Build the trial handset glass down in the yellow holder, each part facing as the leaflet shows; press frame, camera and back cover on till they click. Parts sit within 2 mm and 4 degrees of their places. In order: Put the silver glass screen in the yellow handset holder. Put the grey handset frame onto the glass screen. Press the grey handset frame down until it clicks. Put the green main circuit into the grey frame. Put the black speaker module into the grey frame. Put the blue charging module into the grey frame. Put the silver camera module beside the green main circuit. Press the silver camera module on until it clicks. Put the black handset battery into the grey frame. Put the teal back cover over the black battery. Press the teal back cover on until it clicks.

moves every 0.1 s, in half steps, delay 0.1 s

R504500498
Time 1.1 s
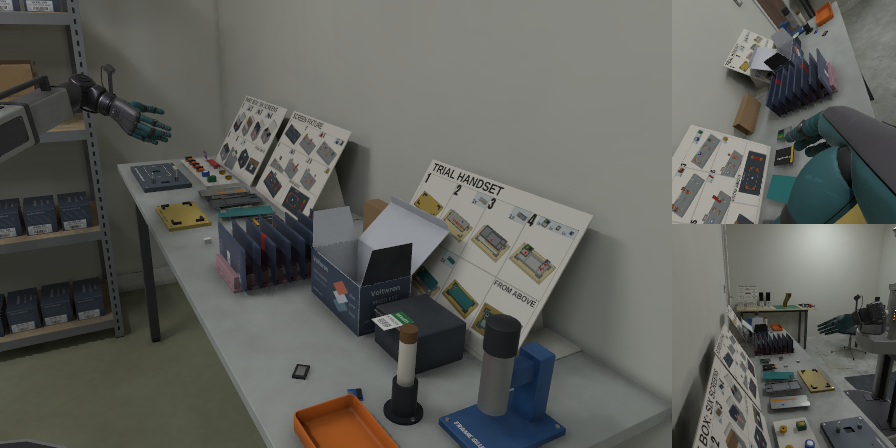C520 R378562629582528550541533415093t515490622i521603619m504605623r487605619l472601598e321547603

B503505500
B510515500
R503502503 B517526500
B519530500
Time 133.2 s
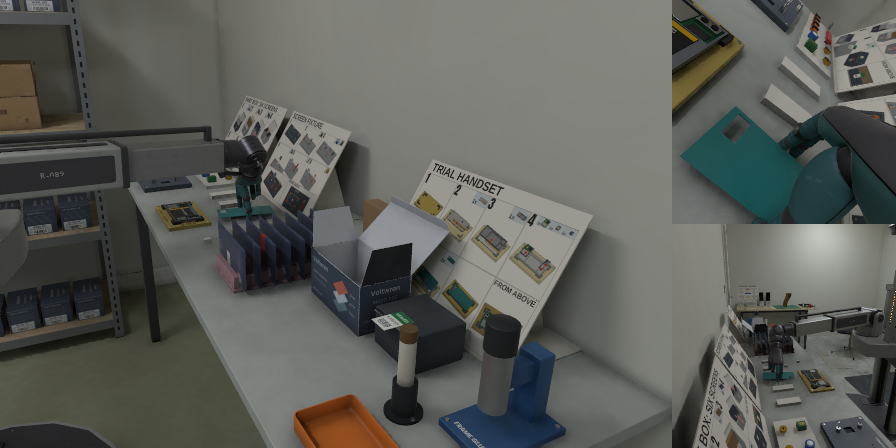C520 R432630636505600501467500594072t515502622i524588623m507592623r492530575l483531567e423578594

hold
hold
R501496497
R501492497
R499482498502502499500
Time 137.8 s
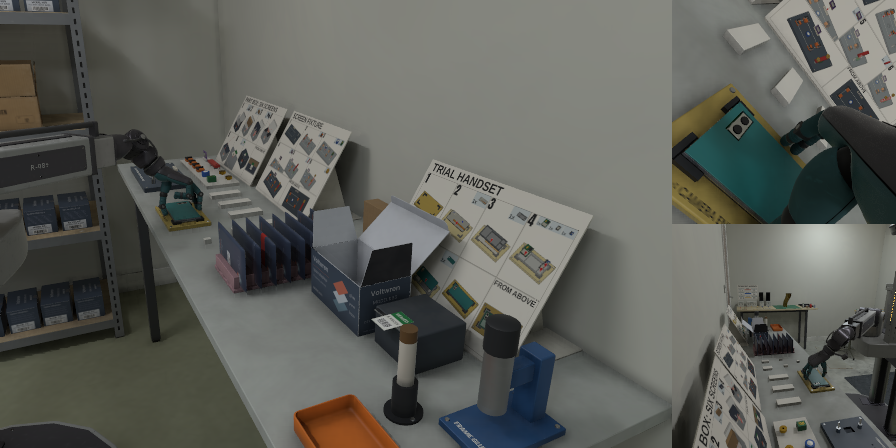C520 R386627631510599486587498549083t514498622i524596621m507596623r491531576l482532567e349576597

R502496499t501501500l500501502
R501494497r500500501l500500502
R501494497
hold
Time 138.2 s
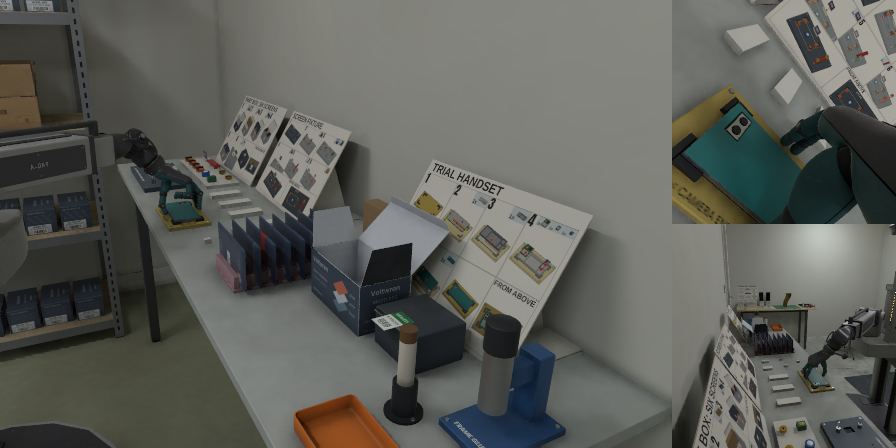C520 R385627631510599486587498549082t515499622i524596621m507596623r491531578l482532569e349576597

Rl500500501
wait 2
R504496498
R504490498
R502482499498500501500
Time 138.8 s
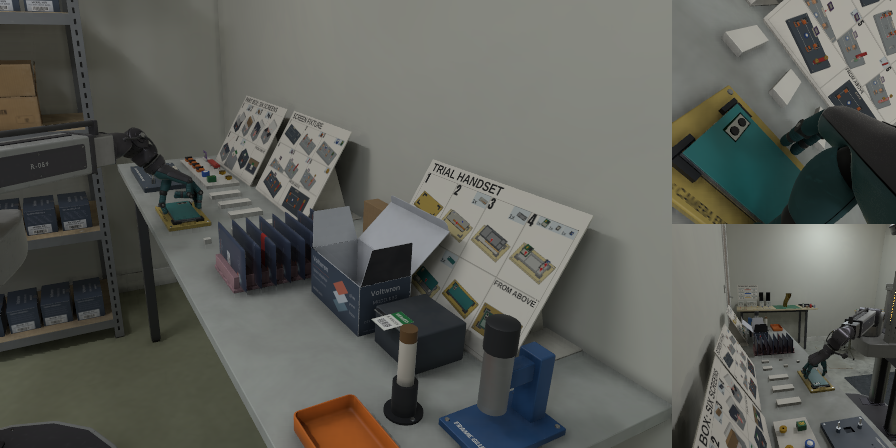C520 R386626631510599486587498549082t515499622i524596621m507596623r491531578l482532570e349575597

R499476498497500503500
R496474495493500509500
R494476492489502516500
R492480491484502522500
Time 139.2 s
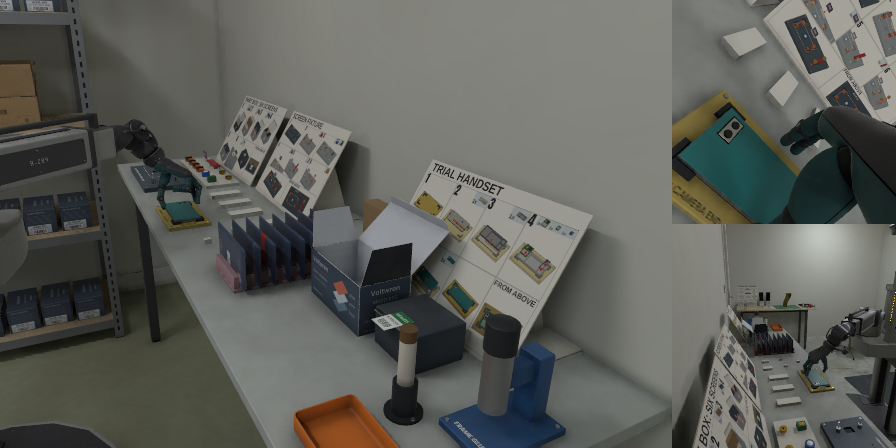C520 R385621630505598483587504549082t515499622i524596621m507596623r491531578l482532570e350571597

R486486488481500526500
R483490486479500527500
R484496483479502527500
R485500485482502523500
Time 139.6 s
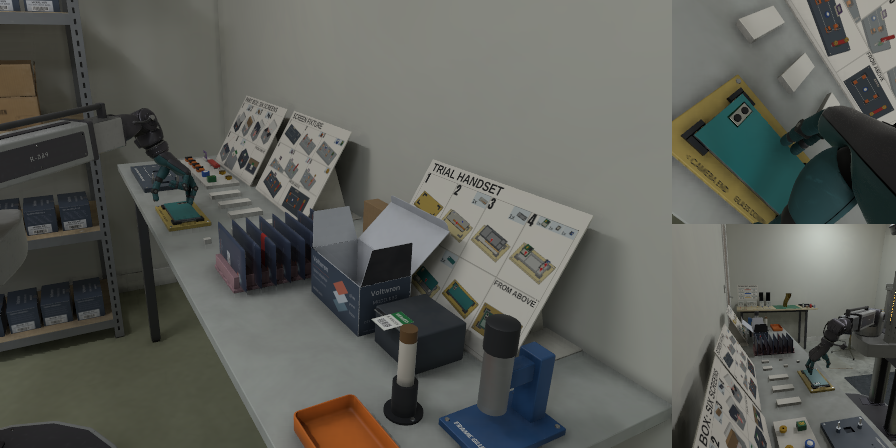C520 R380618627488594469585526546082t515499622i524596621m507596623r491531578l482532570e355565602

R486504487485500520500
R492506491490500513500
R498508494494500507500
R501508497
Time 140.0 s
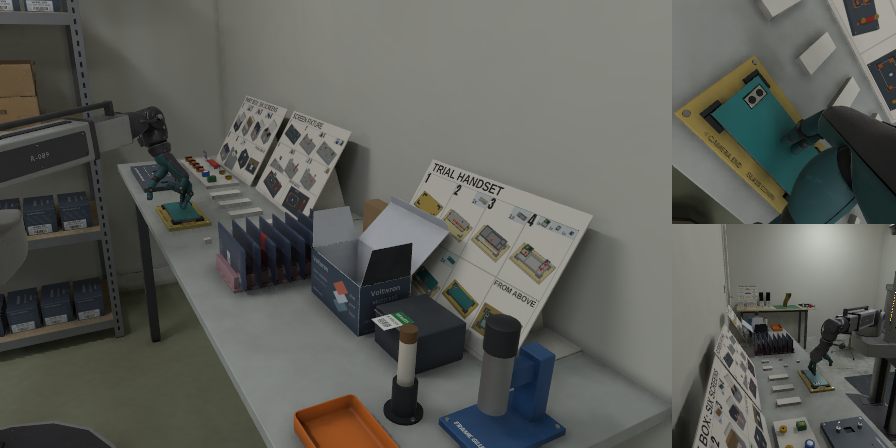C520 R377619624477589461581540543082t515499622i524596621m507596623r491531578l482532570e358564605

R502508499
R502508499
R501510497
R501514497i500501500
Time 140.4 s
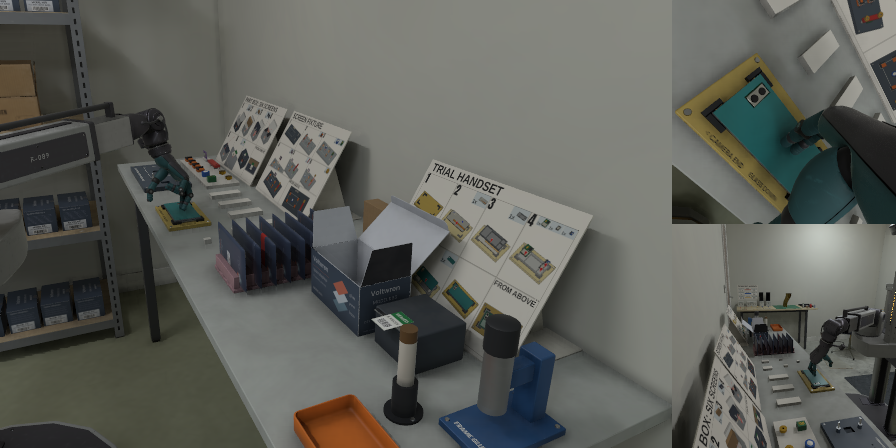C520 R377620624477589460581540543081t515499622i523594621m507596623r491531578l482532570e358565606

R501518497
R500520496
R499520494i502504499
R499520494i502505499
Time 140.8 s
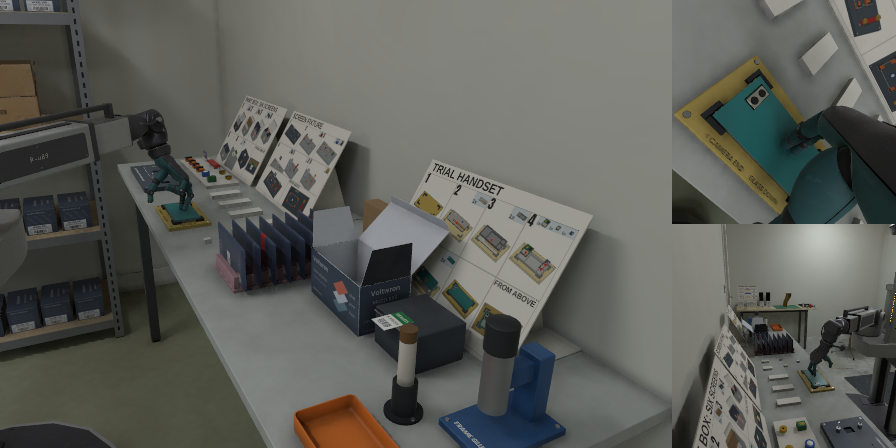C520 R377621625479590462582538544080t515499622i522592622m507596623r491531578l482532570e358566606

Ri502506498
hold
Ri503505499
Ri503502500
